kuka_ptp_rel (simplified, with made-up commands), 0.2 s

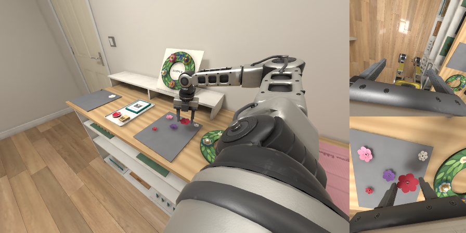R joints 39 100 -50 104 95 -78 75, 319 -508 82, 0 0 -100, -93 -36 0, 57. L joints 150 22 -120 83 -36 97 -130, 389 106 395, 0 0 -100, 0 -100 0, 110. Torso joints 376. Base. Head -56 35. Camera 89 -73 446, 46 -68 -57, -83 -56 0

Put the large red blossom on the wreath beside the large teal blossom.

R: PTP_REL {A1 2.89, A2 8.98, A3 -8.71, A4 2.18, A5 4.56, A6 6.08, A7 -0.82}
R: GRIP(54.6)
L: PTP_REL {A1 0.01, A2 -0.09, A3 0.03, A4 -0.16, A5 0.04, A6 0.10, A7 -0.02}
